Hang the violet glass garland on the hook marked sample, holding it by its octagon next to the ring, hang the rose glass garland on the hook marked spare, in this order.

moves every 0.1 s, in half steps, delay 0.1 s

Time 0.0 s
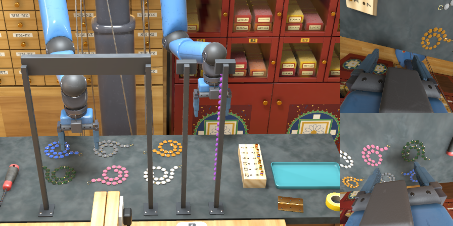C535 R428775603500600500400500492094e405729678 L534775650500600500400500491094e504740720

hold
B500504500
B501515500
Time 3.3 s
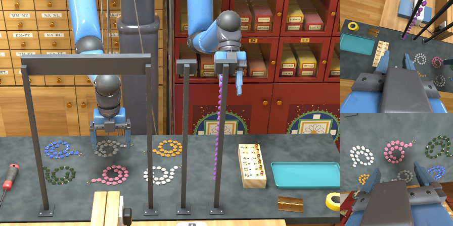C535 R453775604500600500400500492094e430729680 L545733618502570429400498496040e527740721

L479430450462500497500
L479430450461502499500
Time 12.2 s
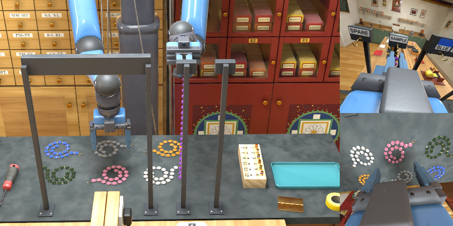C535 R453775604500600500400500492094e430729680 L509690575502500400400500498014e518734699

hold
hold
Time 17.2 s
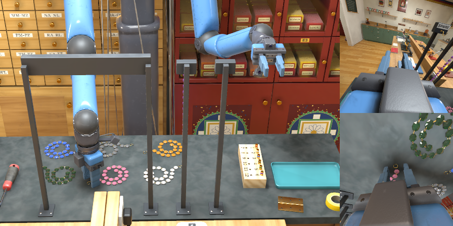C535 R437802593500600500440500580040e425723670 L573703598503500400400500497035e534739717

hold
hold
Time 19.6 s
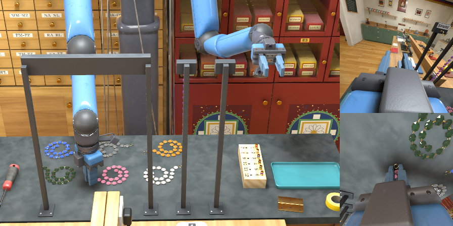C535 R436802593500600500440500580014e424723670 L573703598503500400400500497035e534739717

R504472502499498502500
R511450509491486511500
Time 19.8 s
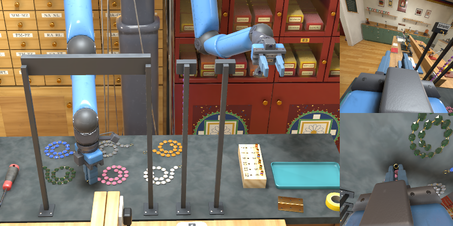C535 R437800593500600499440501580014e425724671 L573703598503500400400500497035e534739717

R520430515483474521500
R527412520477470525500
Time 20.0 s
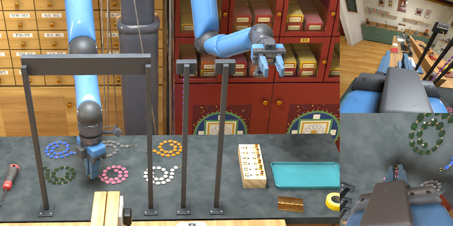C535 R438794595495600494434501575014e425726674 L573703598503500400400500497035e534739717

R527400520475470524500
R527396520476470522500
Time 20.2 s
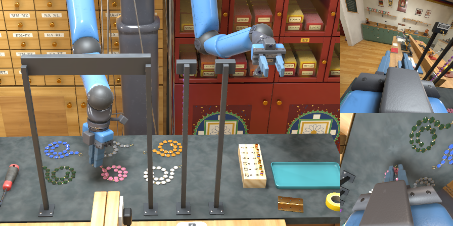C535 R441783597487598484426501567014e427730682 L573703598503500400400500497035e534739717

R527396518474470522500
R526396515472470521500 L498500499
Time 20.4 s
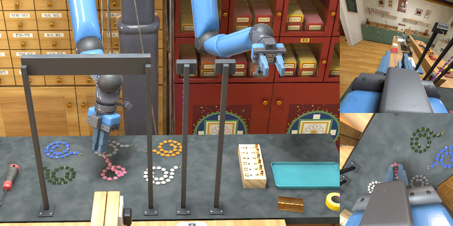C535 R444771599482594472419501558014e429733687 L573703599503500400400500497035e534739717

R525398517473468519500
R527396518472468516500
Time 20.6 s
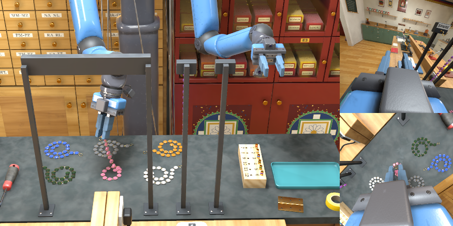C535 R447760601479589460412501548014e429735692 L573703598503500400400500497035e534739717

R527396518469470513500
R527396520467470512500
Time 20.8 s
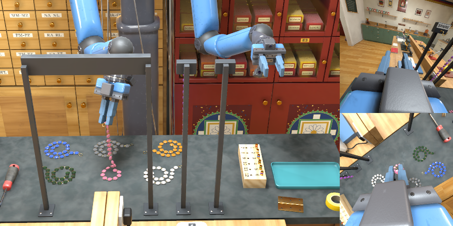C535 R450748603480583448407501537014e430736696 L573703598503500400400500497035e534739717

R525394519468470510500
R518394509466470508500
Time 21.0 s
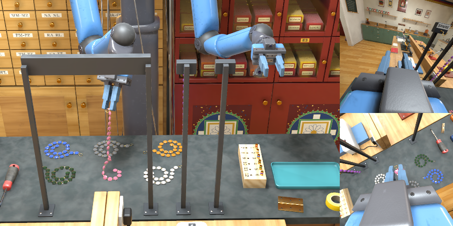C535 R453737605483575435403501526014e430737700 L573703598503500400400500497035e534739717

R508396501466470508500
R510396498465472505500
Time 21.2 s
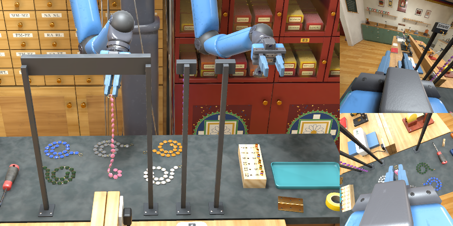C535 R455725606490565425401501514014e429738703 L573703599503500400400500497035e534739717

R516396498464476503500
R527396498465484501500
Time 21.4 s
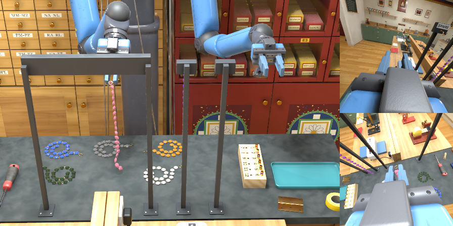C535 R456714606497555416400500504014e429738703 L573703598503500400400500497035e534739717

R538398498465490501500
R547406496465496501500
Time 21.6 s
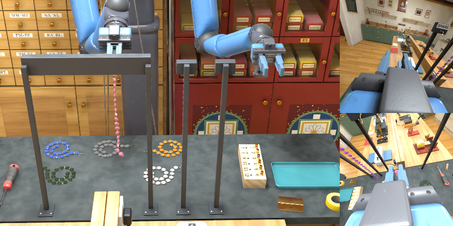C535 R459702606502543410400500498014e430738703 L573703598503500400400500497035e534739717

R556418495466498499500
R566434493466500499500
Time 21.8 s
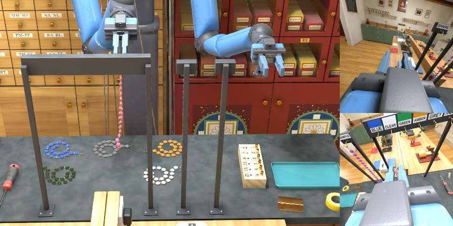C535 R465692605503531405400500497014e433737701 L573703598503500400400500497035e534739717

R572452493466500499500
R582468491466500499500
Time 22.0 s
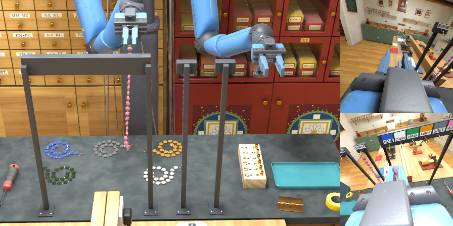C535 R473686604502518402400500498014e436736701 L573703598503500400400500497035e534739717

R589482489468500500500
R592492486480498501500
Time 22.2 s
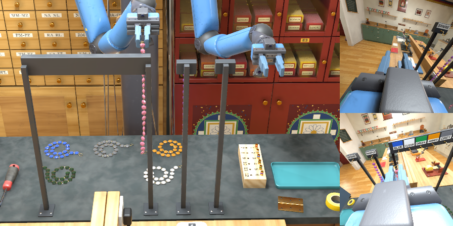C535 R482683603502506400400500498014e439735701 L573703598503500400400500497035e534739717

R593498484
R592500482
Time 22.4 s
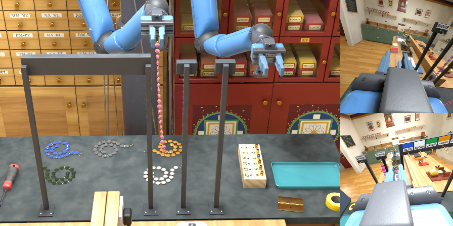C535 R492682602503500400400500497014e443734701 L573703599503500400400500497035e534739717

R592500477500500500500
R591500475
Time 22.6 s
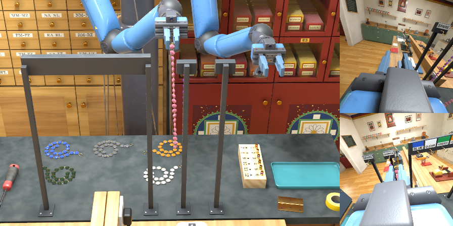C535 R503682600503500400400500497014e449731698 L573703598503500400400500497035e534739717

R587500473
R579500472
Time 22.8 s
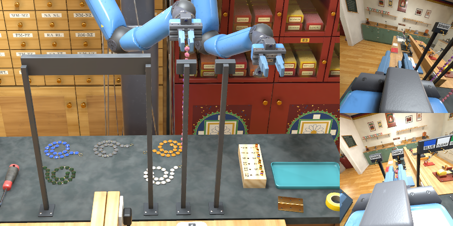C535 R513682597502500400400500498014e456727695 L573703598503500400400500497035e534739717

R569500470
R559500468
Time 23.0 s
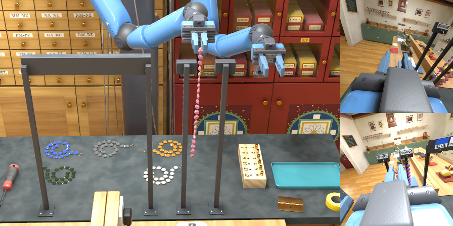C535 R522682593502500400400500498014e462723692 L573703598503500400400500497035e534739717

R546500467
R535500469
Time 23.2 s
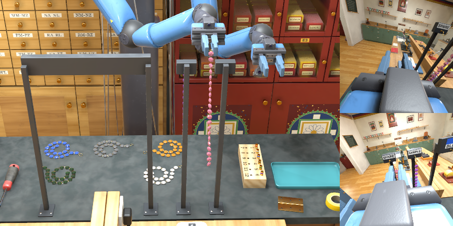C535 R528682590502500400400500498014e466718690 L573703598503500400400500497035e534739717

R525500471
R515500478
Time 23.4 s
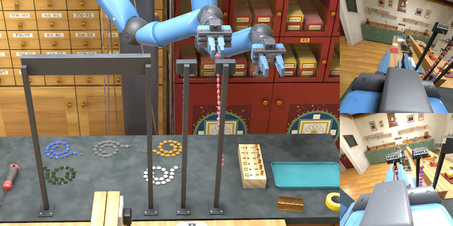C535 R532682586502500400400500498014e469715687 L573703598503500400400500497035e534739717

R509500484
R504498491
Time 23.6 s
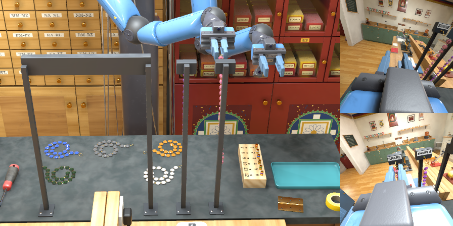C535 R533682584502500400400500498014e471713686 L573703598503500400400500497035e534739717

hold
hold
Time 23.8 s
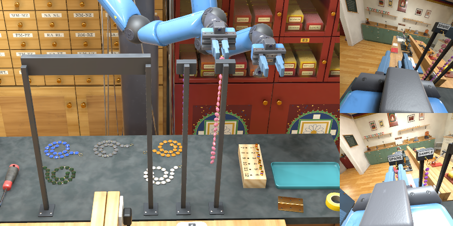C535 R534682583503500400400500497014e471712685 L573703598503500400400500497035e534739717

hold
hold
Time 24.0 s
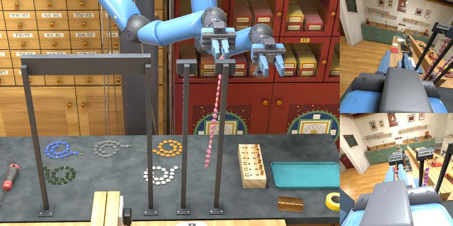C535 R533682583503500400400500497014e471712685 L573703598503500400400500497035e534739717

hold
hold
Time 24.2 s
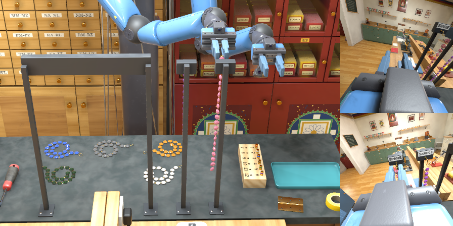C535 R533682583503500400400500497014e471712685 L573703598503500400400500497035e534739717

hold
R500502496
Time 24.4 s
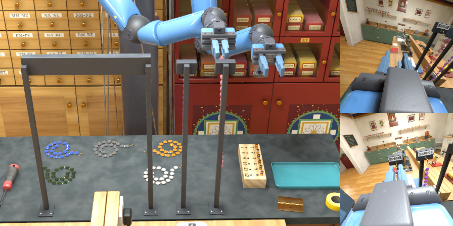C535 R534682583503500400400500497014e471712685 L573703598503500400400500497035e534739717

R499504491
R500508489
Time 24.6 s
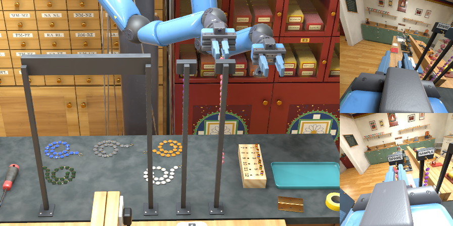C535 R534683582503500400400500497014e471712685 L573703598503500400400500497035e534739717

R499512491
R499516493
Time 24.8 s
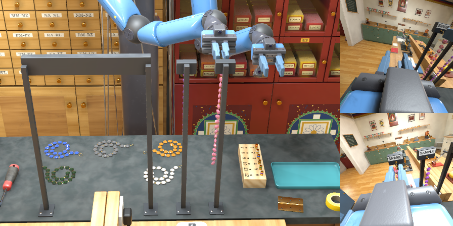C535 R534684581503500400400500497014e471711684 L573703598503500400400500497035e534739717

R499518493
R499518491
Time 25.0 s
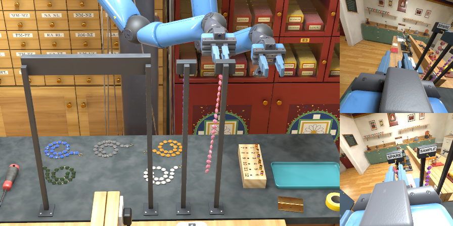C535 R534686580503500400400500497014e471711684 L573703598503500400400500497035e534739717

R501516487
R499512487
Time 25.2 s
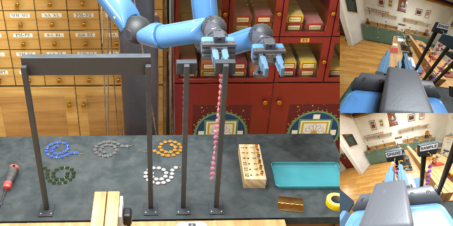C535 R534688579503500400400500497014e471711684 L573703598503500400400500497035e534739717

R498506488
R500502494
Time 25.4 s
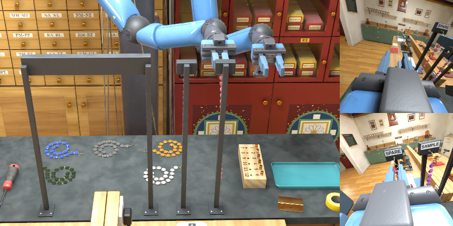C535 R533689578503500400400500497014e470711683 L573703598503500400400500497035e534739717

hold
hold
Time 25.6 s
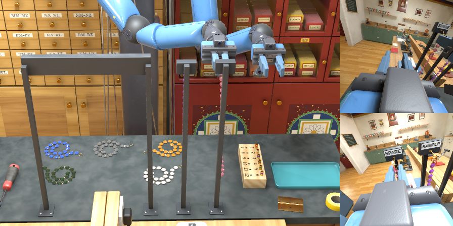C535 R534689577503500400400500497014e471711682 L573703598503500400400500497035e534739717

R499498502500500500521
hold
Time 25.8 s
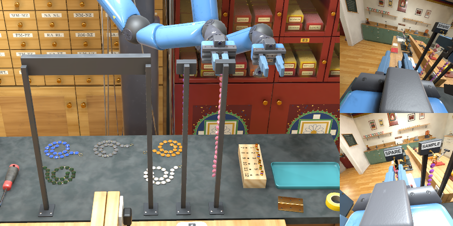C535 R534689577503500400400500497014e471711682 L573703598503500400400500497035e534739717

hold
hold
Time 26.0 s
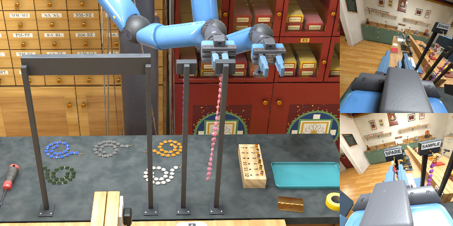C535 R534689577503500400400500497014e471711682 L573703598503500400400500497035e534739717

hold
hold
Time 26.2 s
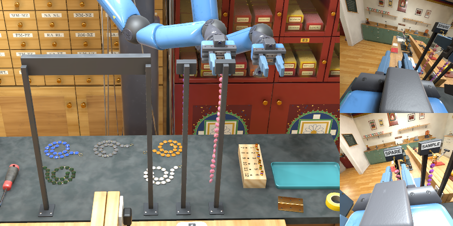C535 R534689577503500400400500497034e471711682 L573703598503500400400500497035e534739717

R499500502500500500516
R499500513
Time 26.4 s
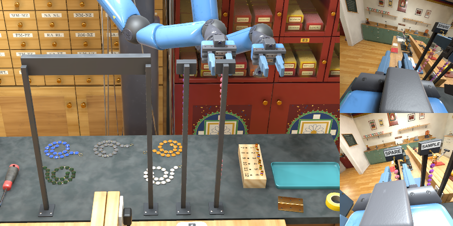C535 R534689577503500400400500497041e471711682 L573703598503500400400500497035e534739717

R499504528500500500527
R500516543
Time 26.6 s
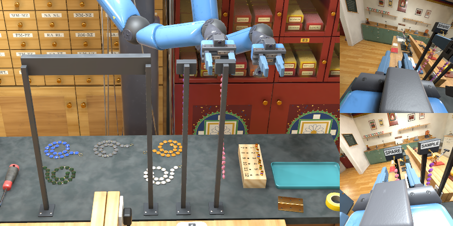C535 R533689579503500400400500497057e470711683 L573703598503500400400500497035e534739717

R498532551500500500530
R498546551
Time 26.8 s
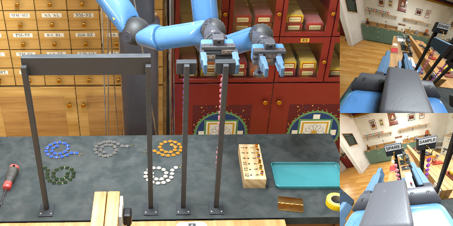C535 R533692584503500400400500497082e469714686 L573703598503500400400500497035e534739717

R500554548
R500548537
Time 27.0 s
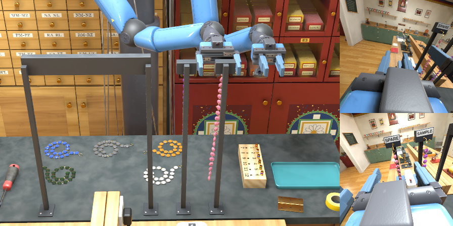C535 R533698590503500400400500497094e467718690 L573703599503500400400500497035e534739717

R500536526
R497520512
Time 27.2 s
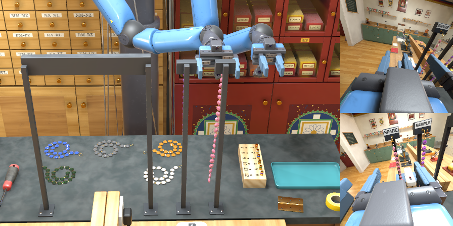C535 R533703594503500400400500497094e466720693 L573703599503500400400500497035e534739717

hold
hold
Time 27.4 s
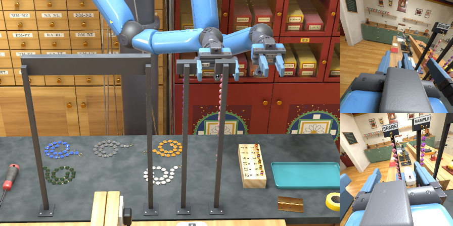C535 R533704595503500400400500497094e465721694 L573703598503500400400500497035e534739717

hold
hold
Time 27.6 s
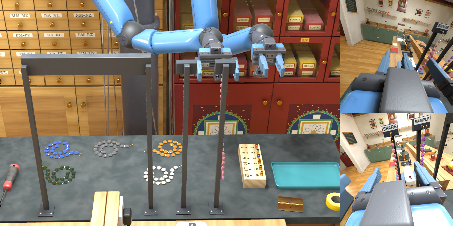C535 R533704594503500400400500497094e465721694 L573703598503500400400500497035e534739717

hold
hold
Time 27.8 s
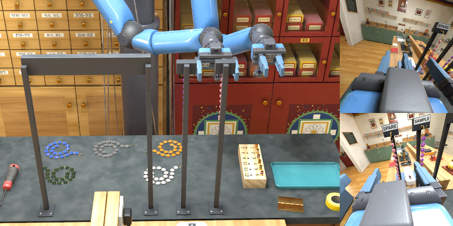C535 R533704594503500400400500497094e465721694 L573703598503500400400500497035e534739717

hold
hold
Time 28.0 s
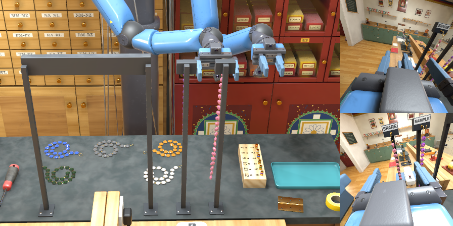C535 R533704594503500400400500497094e465721694 L573703598503500400400500497035e534739717

hold
hold
